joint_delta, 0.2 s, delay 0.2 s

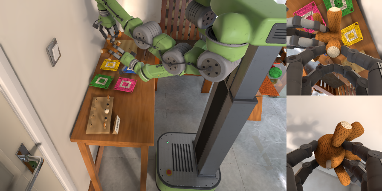R joints -29 -40 57 83 64 79 -158, 525 -218 1018, 78 -62 13, 31 55 77, 38, tips 21 -34 144, 18 20 145, -18 17 145, -18 -34 146. L joints -39 68 24 24 133 146 -51, 539 -240 1086, -7 -19 -98, 80 -59 6, 20, tips 19 16 143, 18 -20 144, -18 -5 140, -18 4 140. Torso joints 666. Base. Camera 319 784 1643, 2 -72 -70, -100 -5 2

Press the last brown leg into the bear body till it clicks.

R502502501503490494505485t498551475i500450459m500453459r500565457 L502493501500508503496485t500457469i500559450m500540463r500459461 B500500500
